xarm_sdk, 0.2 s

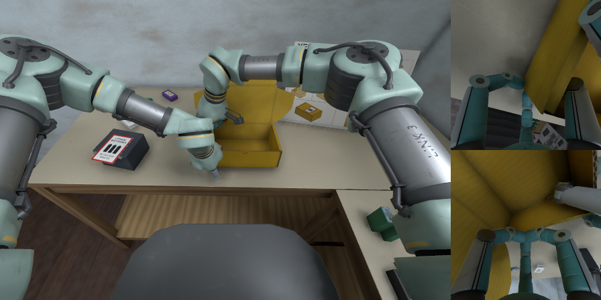R 580 56 84, 16 17 -97, -49 87 7, 0, tips 0 -7 132, 5 2 133, -5 2 133. L 477 48 15, 32 -8 -94, 79 -53 31, 11, tips 0 15 130, 15 -2 129, -9 -2 128. Base. Head 0 48. Camera 106 1 515, 66 0 -75, 0 -100 0
right.set_servo_cartesian([579.7, 55.6, 83.8, 175.8, 12.5, -151.7])
right.set_gripper_position(0)
right.move_thumb(0.0, -7.0, 132.3)
right.move_index(5.0, 2.0, 132.9)
right.move_middle(-5.2, 2.3, 133.2)
left.set_servo_cartesian([476.9, 47.7, 15.1, 161.7, -6.2, 58.0])
left.set_gripper_position(64)
left.move_thumb(0.0, 15.0, 130.2)
left.move_index(15.3, -1.9, 128.6)
left.move_middle(-9.2, -2.4, 128.4)
base.move(0.0, 0.0, 0.0)
head.move(0.1, 48.1)

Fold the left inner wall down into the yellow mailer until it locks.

right.set_servo_cartesian([579.7, 55.1, 72.6, 175.9, 12.5, -151.6])
right.set_gripper_position(32)
right.move_thumb(0.0, 2.0, 124.3)
right.move_index(-10.0, -6.0, 118.9)
right.move_middle(9.8, -5.7, 119.2)
left.set_servo_cartesian([477.4, 47.9, 16.3, 161.5, -6.3, 58.1])
left.set_gripper_position(0)
left.move_thumb(0.0, 8.8, 126.2)
left.move_index(2.3, 4.1, 117.9)
left.move_middle(-9.1, -0.7, 128.2)
base.move(0.0, 0.1, 0.0)
head.move(-0.1, 48.0)
